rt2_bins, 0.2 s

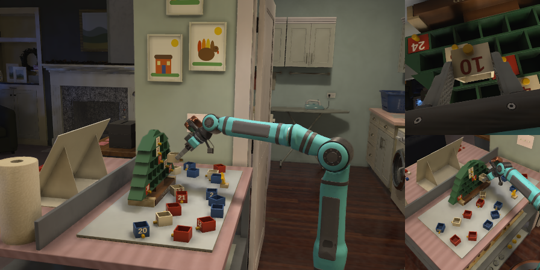R 745 -88 189, 70 9 -71, -13 99 0, 50. Base. Camera 72 1576 638, 31 -93 -19, -95 -32 2

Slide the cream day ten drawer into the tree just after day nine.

0 131 126 128 128 128 128 153 128 128 128
